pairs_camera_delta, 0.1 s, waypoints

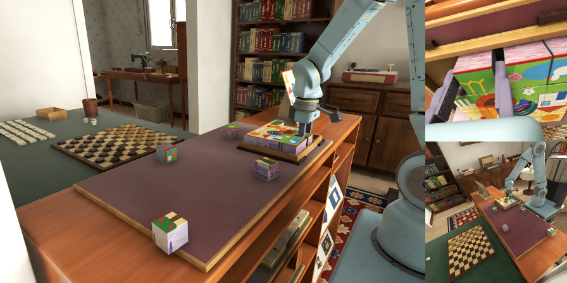R 265 -9 781, -1 94 34, -61 27 -75, 46. Base. Camera 309, 0 -94 -34

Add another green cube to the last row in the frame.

position x=-1 y=-4 z=-3 | base forward=+0 left=+0 turn_left=+0.0
